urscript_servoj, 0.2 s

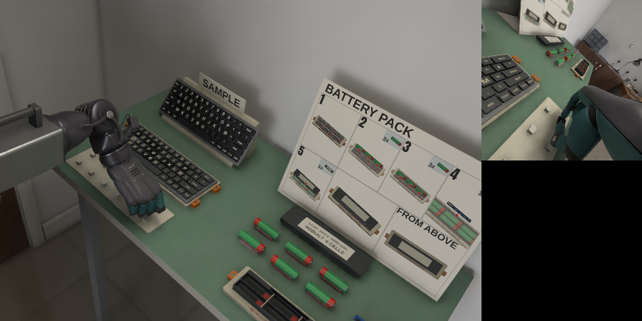R joints -5 83 112 -36 -83 92, 663 -55 11, 0 2 -100, 12 -99 -2, 0, tips 18 35 105, 19 59 104, 7 33 78, -8 29 70, -17 31 62. Torso joints 649. Base. Camera 216 -596 811, 61 42 -67, 66 -75 12
servoj([-0.0845, 1.4451, 0.112, -0.6348, -1.4448, 1.6143])
rq_move(255)
set_thumb([0.018, 0.035, 0.105])
set_index([0.019, 0.059, 0.104])
set_middle([0.007, 0.033, 0.078])
set_ring([-0.008, 0.029, 0.070])
set_little([-0.017, 0.031, 0.062])
set_torso([0.649])
set_base([0.000, 0.000, 0.0000])

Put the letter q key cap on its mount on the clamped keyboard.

servoj([-0.0997, 1.4455, 0.098, -0.6240, -1.2848, 1.3913])
set_thumb([0.018, 0.038, 0.102])
set_index([0.019, 0.055, 0.102])
set_middle([0.007, 0.033, 0.076])
set_ring([-0.008, 0.029, 0.068])
set_little([-0.016, 0.031, 0.062])
set_base([0.000, 0.000, -0.0001])
